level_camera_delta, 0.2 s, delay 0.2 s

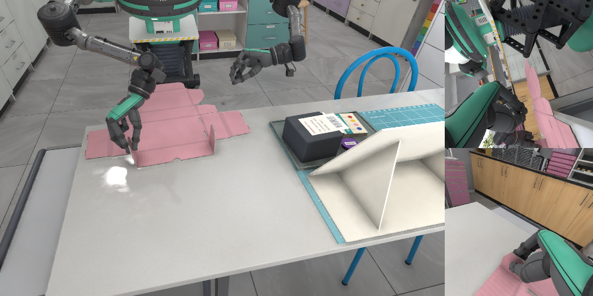R -236 486 565, 14 90 -41, -86 -9 -50, 0, tips 19 37 124, 26 53 127, 6 48 125, -10 43 56, -22 42 50. L 51 443 860, -66 45 -60, 70 6 -71, 0, tips 14 -41 124, 24 -49 125, 6 -50 125, -10 -41 60, -21 -40 55. Base. Camera 1284, 1 65 76, 100 -2 0

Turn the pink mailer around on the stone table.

R500502500500500500504t499495500i500506500m500506499r500500500l501500500 L500500500t501498499i500502499m500502499r500500500l500501500 B500500500
